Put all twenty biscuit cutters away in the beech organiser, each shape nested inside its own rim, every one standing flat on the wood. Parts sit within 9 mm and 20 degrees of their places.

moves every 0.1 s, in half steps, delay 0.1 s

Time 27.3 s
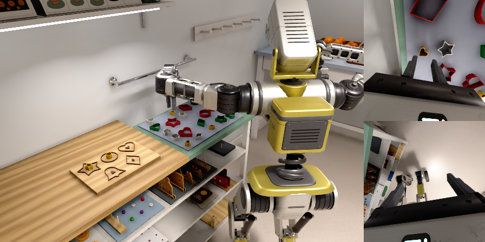C528 R651635565500600499600500503110e714590532 L484670607501600500563499422036e483607535

L502508504
hold
hold
hold
L500508500500502500500
L500516500
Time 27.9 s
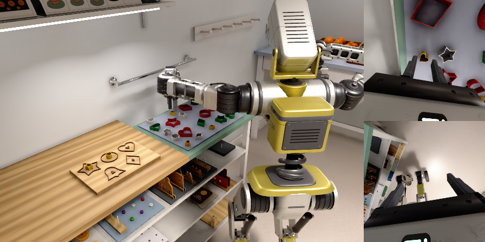C528 R651635565500600499600500503110e714590532 L485673608501600500563500423036e484608537

L500524500
L500526500
L500520500
L500512500
hold
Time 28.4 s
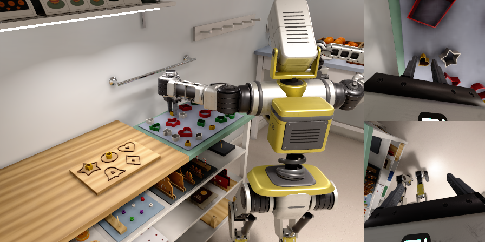C528 R651635565500600499600500503110e714590532 L485678608501600500563500422036e484610537

hold
L500500500500500500484
hold
hold
hold
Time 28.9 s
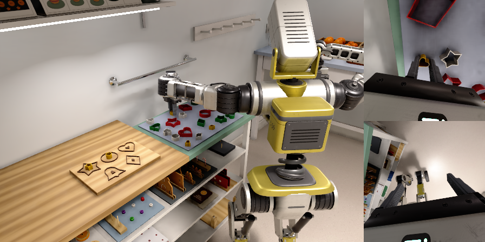C528 R651635565500600499600500503110e714590532 L485679608501600500563500422024e484611537

hold
L500498500500500500494
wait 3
L500490500
L500478500
L500468500
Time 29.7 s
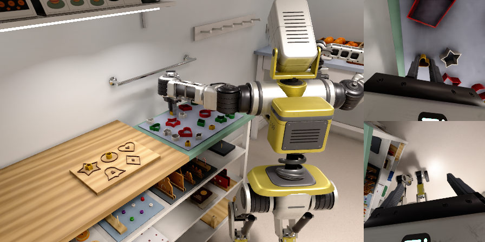C528 R651635565500600499600500503110e714590532 L485678608500600500563500422024e484610537

L498462498
L494464490500490500500
L489470480500478500500
L483480470500468500500
L479488461500464500500
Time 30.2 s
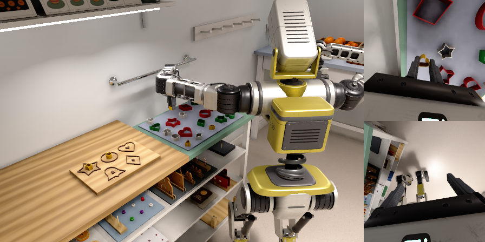C528 R651635565500600499600500503110e714590532 L483669606500600500569500427024e482607534

L475494453498462500500
L471496449498460500500
L471498449500460500500
L471500449500462498500
L471500449500462498500
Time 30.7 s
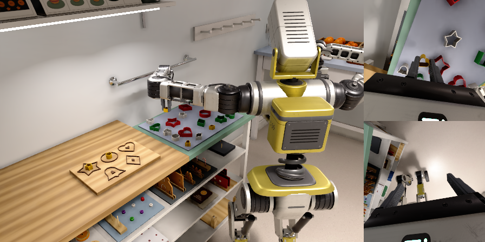C528 R651635565500600499600500503110e714590532 L476667594500600500590500456024e474606521

L473500449500460500500
L473500449500460500500
L471500449500462500500
L471502449498462500500
L471500449498460500500
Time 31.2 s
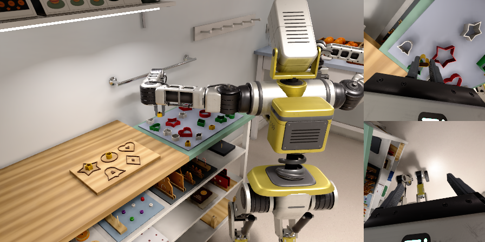C528 R651635565500600499600500503110e714590532 L469667580500600501600500492024e469606507

L471500449500460500500
L471500449500462500500
L471500449500462500500
L471500449500462500500
L471500449500462498500
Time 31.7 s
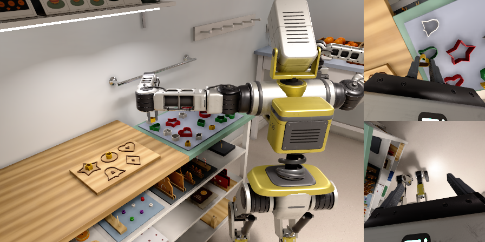C528 R651635565500600499600500503110e714590532 L460667566500600501596500529024e467607494

L473500449498460498500
L473500449498460500500
Re500500500 L471502449500462500500e505508454
L471502449500462500500
L471500449500462500500
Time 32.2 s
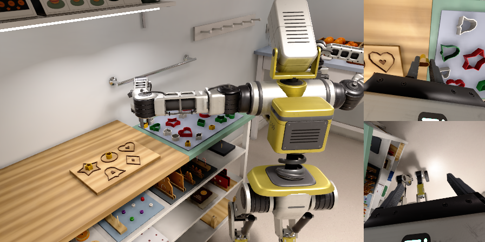C528 R651635565500600499600500503110e714590532 L453667552500600500579500562024e467607481

L471500447500460500500
L471500447500460500500
L471500449498462500500
L471500449498462500500
L473500451500460500500e511510468
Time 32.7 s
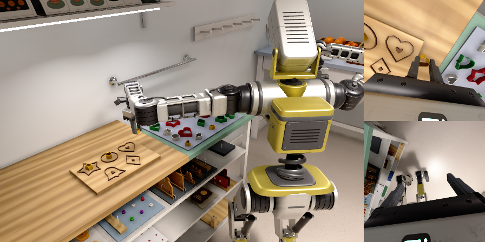C528 R651635565500600499600500503110e714590532 L445667537500600500551500586024e470608470

L473500453500460500500e511508468
L475504457500462500500e509502474
L479510463500462502500e507502480
L485518472500468502500
L490524482500476500500
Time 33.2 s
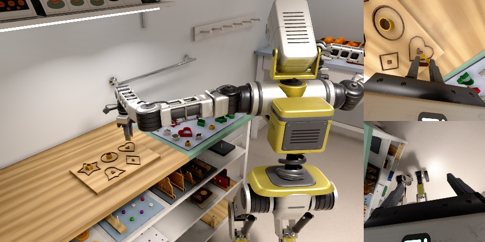C528 R651635565500600499600500503110e714591532 L438668525500600500516500599024e472609462

L494526490500486500500
L498520496
L500512498
hold
hold
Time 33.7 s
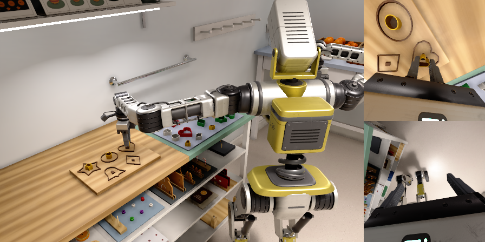C528 R651635565500600499600500503110e714591532 L436673523499600501504500600024e473609461

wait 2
L498502500
L498506500500502500500
L498510500
L498512500500502500500
L500510500
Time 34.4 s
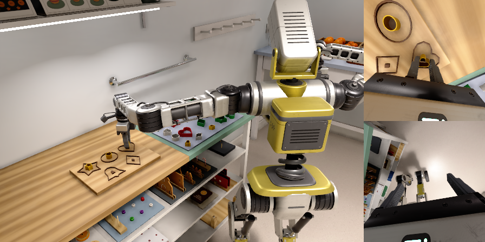C528 R651635565500600499600500503110e714591532 L436675522499600500506500600024e473609461

L500508500
hold
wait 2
L500504500
L500498500
L500494500
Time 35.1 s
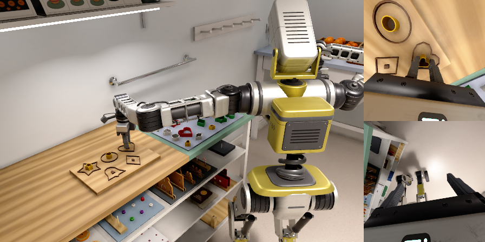C528 R651635565500600499600500503110e714591532 L436675523499600500506500600024e473609461

L500490500
L502490500
L500494500
hold
L500498500
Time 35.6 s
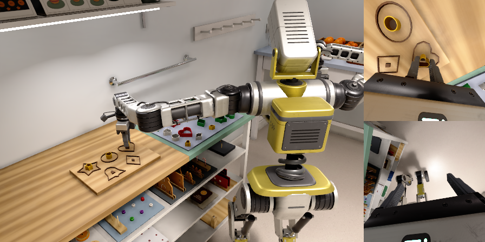C528 R651635565500600499600500503110e714591532 L436674522499600500506500600024e473609461

hold
hold
hold
L500504500
L502506500
L502508500
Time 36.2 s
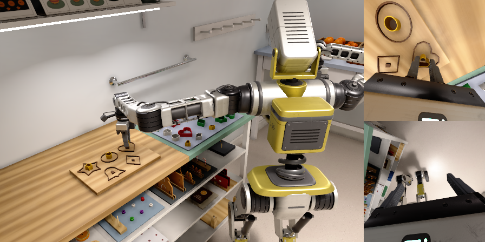C528 R651635565500600499600500503110e714591532 L436674522499600500506500600024e473609461

L500512500
L500512500
L500508500
hold
hold
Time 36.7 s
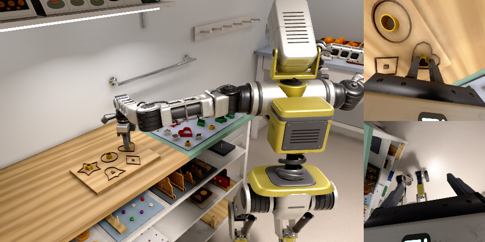C528 R651635565500600499600500503110e714591532 L436676522499600500506500600024e473609461

hold
L500500500500500500510
L500500500500500500509
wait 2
L500496500
L500488500e500504500
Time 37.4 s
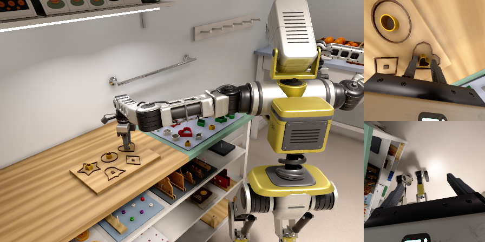C528 R651635565500600499600500503110e714591532 L436676522499600500506500600033e473609461

L500480500e500506500
L500474500e502502496
L510474502e502502496
L528474501498500498500
L550478505498500496503
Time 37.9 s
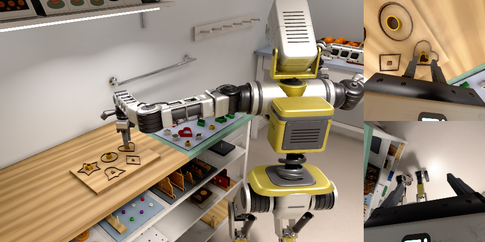C528 R651635565500600499600500503110e714590532 L437671523499600500506500600033e473610460

L570486506500502496500
L586492508500502494500
L596496509500502494500e509502480
L598498509500502494500e508506486
L600500509500502494500e506506490
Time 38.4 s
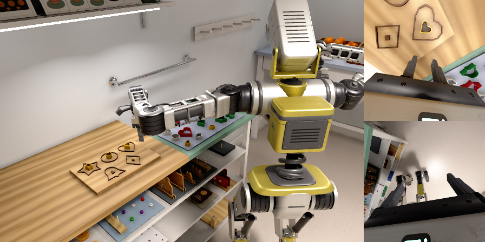C528 R651635565500600499600500503110e714590532 L456667524503600500507500600036e475609455

Re500504502 L600500509500502494500e502502498
L600500509500504494500e498498504
L598500509498504494500e494502508
L596500509500502494500e492502516
L590502508500502494500e489496520
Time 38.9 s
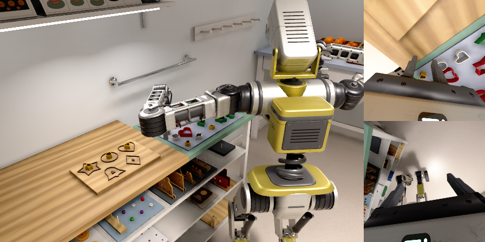C528 R651635565500600499600500503110e714591532 L483667527507600499510500600036e475610455

L580504506500502494500e489496522
L564512504500502494500e491500524
L546522505500502494500e491496520
L528526501e494500514
L514518502
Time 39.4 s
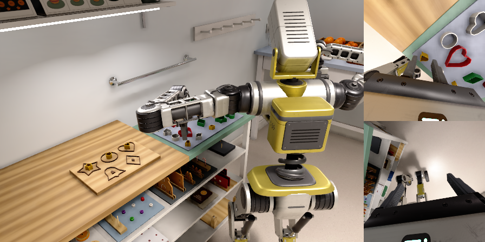C528 R651635565500600499600500503110e714591532 L503670528512599499512500599036e473609461

L504508502
L500504500
hold
hold
hold
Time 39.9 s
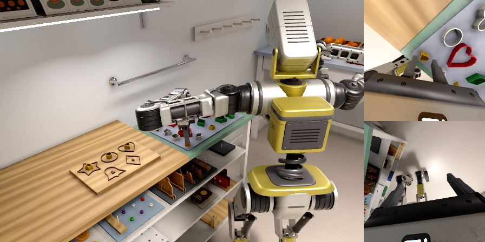C528 R651635565500600499600500503110e714591532 L505673528512599499512500599036e472609462

L500506500
L500514498
L500522498
L500524500
L500518500
L500512500
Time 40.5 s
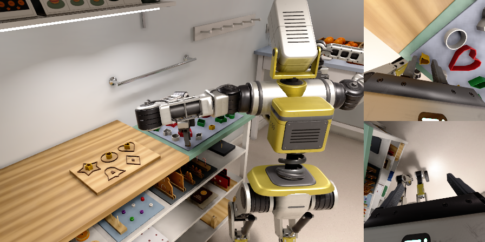C528 R651635565500600499600500503110e714591532 L505677528512599499512500599036e472609463

hold
hold
L500500500500500500485
hold
hold
